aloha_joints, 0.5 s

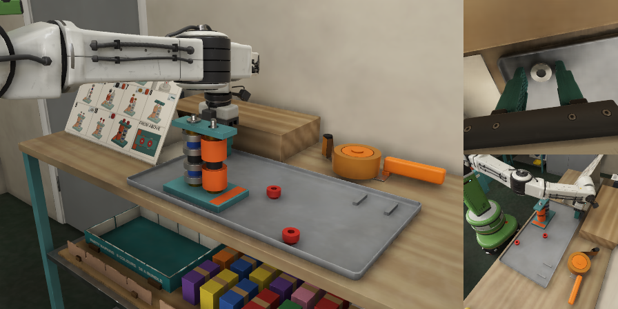R joints 1 83 -98 43 -89 79 32, 920 267 19, 0 0 -100, 18 -98 0, 41. Torso joints 405. Camera 248 -585 432, 60 71 -37, 76 -64 0
[0.020, 1.446, -1.717, 0.749, -1.547, 1.379, 0.553, 0.44, 0.405]

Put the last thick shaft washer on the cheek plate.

[0.018, 1.442, -1.718, 0.743, -1.549, 1.375, 0.550, 0.19, 0.405]
